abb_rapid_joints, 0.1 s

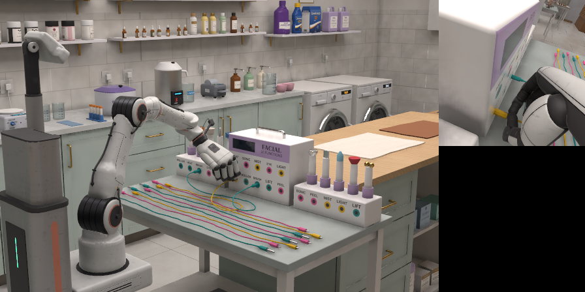R joints -19 25 85 -67 83 108, 723 65 53, 36 2 -93, 0 -100 -2, 0, tips 24 58 154, 27 75 156, 10 62 94, -14 59 83, -31 58 75. Torso joints 309. Base. Camera -1010 -1597 746, 69 69 -22, 70 -71 0
MoveAbsJ [-19.1,25.3,85.5,-67.1,82.7,108.2], vmax, fine, tool0;
g_MoveTo 0.0;
Set_thumb [24.4,58.3,153.6];
Set_index [26.6,74.5,155.8];
Set_middle [9.6,62.3,93.6];
Set_ring [-14.3,58.7,83.5];
Set_little [-30.6,58.2,75.4];
Set_torso [308.8];
Set_base [0.0,0.0,0.0];

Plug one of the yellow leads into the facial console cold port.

MoveAbsJ [-19.2,24.7,86.6,-67.2,82.2,108.6], vmax, fine, tool0;
g_MoveTo 0.4;
Set_thumb [24.4,48.8,154.0];
Set_index [25.1,84.0,155.8];
Set_middle [8.6,61.8,99.2];
Set_ring [-14.3,57.7,88.0];
Set_little [-29.6,56.7,79.9];
Set_base [0.6,0.0,0.0];
